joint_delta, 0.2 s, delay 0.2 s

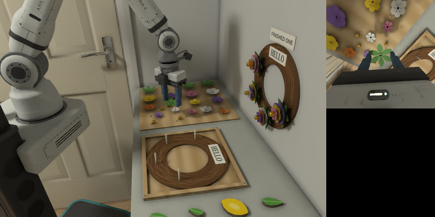R joints 62 29 120 0 30 -35, 272 -399 79, 1 -1 -100, -45 -89 1, 56. Torso joints 526. Base. Camera -473 -663 499, 81 33 -50, 33 -94 -8

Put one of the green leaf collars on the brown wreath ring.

R628502495495504404499 B500500500
